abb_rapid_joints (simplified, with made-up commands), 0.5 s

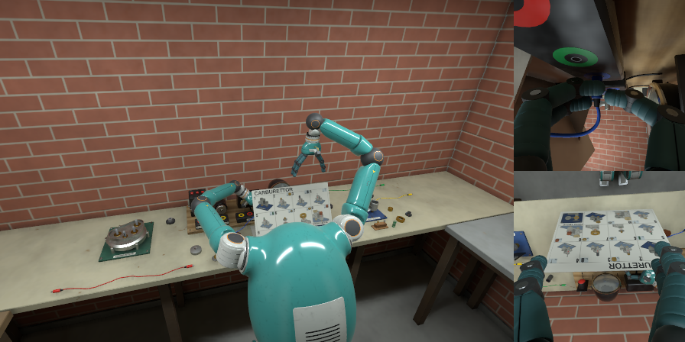R joints 162 72 -83 97 140 -115 -20, 331 -170 413, 0 0 -100, 0 100 0, 126, tips 0 -75 146, 12 74 147, -12 74 147. L joints 105 45 -83 69 -33 61 9, 554 -41 68, -23 -76 -61, 95 -31 3, 6, tips 0 14 128, 12 -2 126, -12 -16 131. Torso joints 417. Base. Camera -651 335 971, 86 -22 -46, -25 -97 1
T_ROB_R: MoveAbsJ [161.6,72.0,-83.3,96.7,140.1,-115.1,-19.8], v10, fine, tool0;
T_ROB_R: g_MoveTo 126.1;
T_ROB_R: Set_thumb [0.0,-74.9,145.6];
T_ROB_R: Set_index [11.5,73.6,146.7];
T_ROB_R: Set_middle [-11.5,73.6,146.7];
T_ROB_L: MoveAbsJ [105.4,44.8,-83.4,69.0,-33.3,60.6,8.6], v10, fine, tool0;
T_ROB_L: g_MoveTo 6.0;
T_ROB_L: Set_thumb [0.0,14.1,128.3];
T_ROB_L: Set_index [11.5,-2.4,126.2];
T_ROB_L: Set_middle [-11.5,-15.5,131.3];
Set_torso [417.2];
Set_base [0.0,0.0,0.0];

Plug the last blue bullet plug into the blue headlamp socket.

T_ROB_R: MoveAbsJ [161.5,72.1,-83.3,96.7,140.0,-115.0,-19.8], v10, fine, tool0;
T_ROB_L: MoveAbsJ [107.3,48.6,-81.9,68.3,-32.2,65.8,8.8], v100, fine, tool0;
T_ROB_L: g_MoveTo 26.2;
T_ROB_L: Set_thumb [0.0,22.4,129.3];
T_ROB_L: Set_index [11.5,-20.3,130.1];
T_ROB_L: Set_middle [-11.5,-21.3,130.3];
Set_base [-0.1,0.0,0.0];
